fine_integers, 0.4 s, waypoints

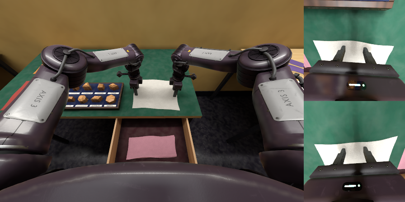R 606 -154 825, -1 -1 -100, -100 5 1, 55. L 619 104 824, -1 0 -100, 100 -6 -1, 55. Base. Head 0 54. Camera 131 0 1388, 58 0 -82, 0 -100 0
60628,-15371,82490,21545,-22732,-8,5531,61930,10425,82423,-22824,-21487,123,5540,0,0,0,10,9509

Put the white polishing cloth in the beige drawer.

60610,-15401,81534,21560,-22753,4,5531,61923,10385,81357,-22841,-21508,84,5540,0,1,0,-14,9505
